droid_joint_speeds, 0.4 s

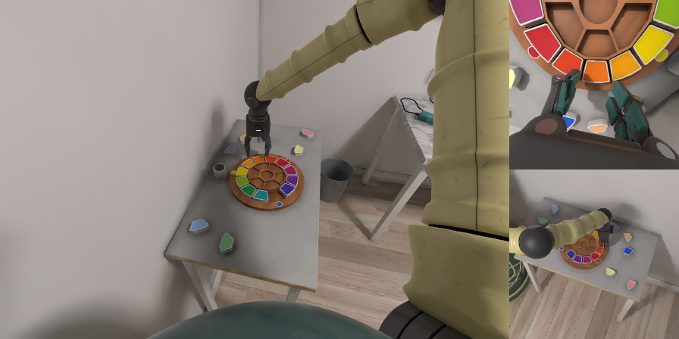R joints 132 29 26 104 -62 -46 -118, 764 -240 61, 10 -3 -99, 28 96 -1, 57. Torso joints 537. Base. Camera 128 -25 609, 68 -22 -70, -30 -95 0

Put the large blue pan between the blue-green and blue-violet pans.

[-0.04, -0.12, -0.07, -0.30, 0.35, -0.14, 0.70, 0.43, -0.003, 0.000, 0.000, 0.000]
